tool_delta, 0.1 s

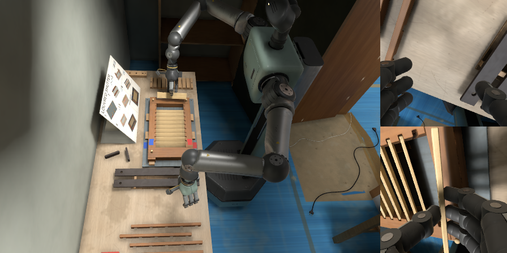R -5 1186 1109, 3 92 -40, 7 40 91, 0, tips 0 -10 144, 23 7 147, 0 7 146, -23 7 147. L 80 1154 470, 0 100 1, -42 0 91, 72, tips 0 46 145, 23 -44 147, 0 -44 146, -23 -44 147. Base. Camera 1289, 7 81 59, 100 -9 0

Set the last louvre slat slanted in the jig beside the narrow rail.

R508489521504495488501t500527483i500484493m500486493r500486493 L500500500500500500499t500500500i500499500m500500500r500499500 B500500500
